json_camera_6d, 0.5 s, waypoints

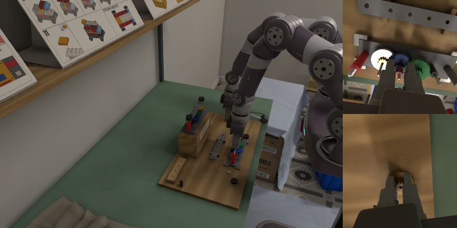R 281 16 1368, 0 84 54, 39 -50 77, 13. L 263 121 1130, 1 84 54, 39 -50 78, 17. Base. Camera 789, -1 -84 -54
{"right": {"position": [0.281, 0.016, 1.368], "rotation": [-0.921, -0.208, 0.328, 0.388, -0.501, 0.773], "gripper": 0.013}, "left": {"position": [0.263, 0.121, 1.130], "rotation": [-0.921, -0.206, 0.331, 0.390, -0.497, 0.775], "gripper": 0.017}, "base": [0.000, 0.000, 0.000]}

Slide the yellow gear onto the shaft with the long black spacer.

{"right": {"position": [0.280, 0.003, 1.314], "rotation": [-0.922, -0.208, 0.328, 0.388, -0.501, 0.773], "gripper": 0.000}, "left": {"position": [0.238, 0.102, 1.096], "rotation": [-0.921, -0.206, 0.331, 0.390, -0.497, 0.775], "gripper": 0.017}, "base": [0.000, 0.000, 0.000]}
